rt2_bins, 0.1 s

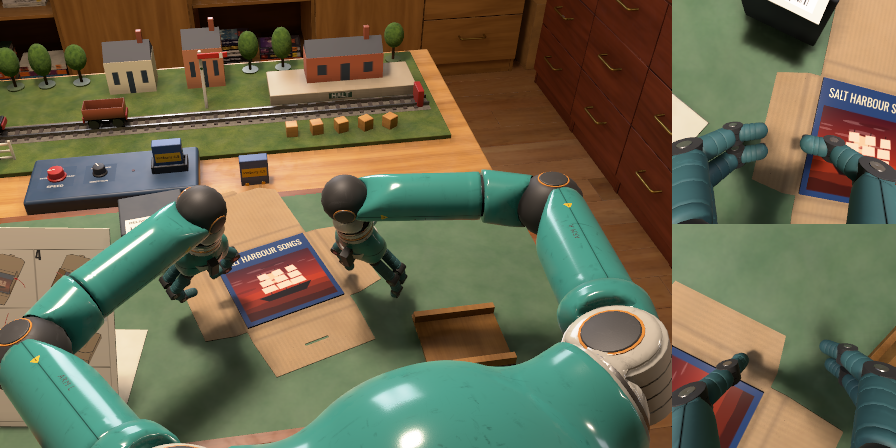R 561 -160 33, 18 -29 -94, -82 -58 2, 81, tips 0 -48 146, 12 47 147, -12 54 147. L 620 128 57, 35 4 -94, 28 -96 6, 31, tips 0 24 130, 12 -24 131, -12 -23 131. Base. Camera -270 212 920, 72 -26 -65, -35 -94 0

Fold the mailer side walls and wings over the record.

0 124 136 130 128 128 144 8 128 122 128 128 132 128 128 132 129 128 128 128 128 128 128 192 128 128 128 128 128 128 128 128 128 128 128 128
